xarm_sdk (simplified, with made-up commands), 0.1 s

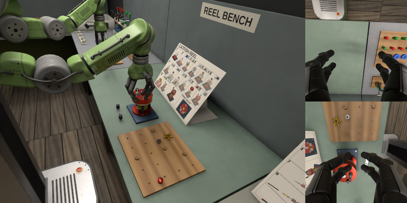R 472 -174 172, 0 0 -100, -100 0 0, 23, tips 18 -20 147, 18 20 146, -18 20 146, -18 -20 147. L 446 400 203, 0 0 -100, -1 100 0, 108, tips 18 62 147, 18 -62 146, -18 -62 147, -18 62 147. Base. Camera 229 -758 588, 38 73 -57, 90 -43 6
right.set_servo_cartesian([471.6, -174.1, 172.3, 179.9, 0.1, -90.2])
right.set_gripper_position(158)
right.move_thumb(18.4, -19.6, 147.0)
right.move_index(18.4, 19.8, 146.2)
right.move_middle(-18.4, 20.0, 146.5)
right.move_ring(-18.4, -19.8, 146.6)
left.set_servo_cartesian([446.4, 400.0, 203.4, -179.9, 0.0, -179.6])
left.set_gripper_position(730)
left.move_thumb(18.1, 62.4, 146.8)
left.move_index(18.4, -61.9, 146.4)
left.move_middle(-18.4, -62.1, 146.8)
left.move_ring(-18.4, 61.5, 146.8)
base.move(0.0, 0.0, 0.0)

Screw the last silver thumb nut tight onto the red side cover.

right.set_servo_cartesian([482.8, -208.3, 147.9, 179.9, 0.0, -92.2])
right.move_index(18.4, 19.1, 146.1)
right.move_middle(-18.4, 20.1, 146.4)
right.move_ring(-18.4, -19.9, 146.6)
left.set_servo_cartesian([446.3, 400.3, 203.2, -179.9, 0.0, -179.6])
left.move_thumb(18.7, 62.7, 146.5)
left.move_index(18.4, -61.8, 147.2)
left.move_middle(-18.4, -61.7, 147.1)
left.move_ring(-18.4, 62.2, 146.7)
base.move(0.0, -0.1, 0.0)
